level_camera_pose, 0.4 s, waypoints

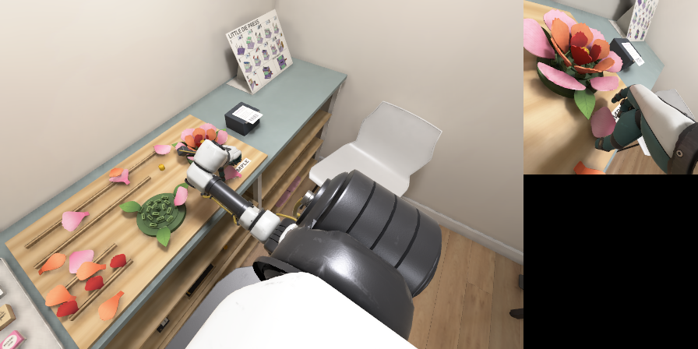R -129 640 515, 1 100 2, 21 -2 98, 56, tips 15 -1 124, 15 95 125, 6 43 74, -10 40 66, -21 39 59. Base. Head -53 53. Camera 691, 0 80 60, 100 0 0
R468660379501600502521498598056t500500500i500500500m500500500r500500500l500500500 B500500500 E500500

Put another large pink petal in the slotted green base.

R468665379501600501521498598056t500499499
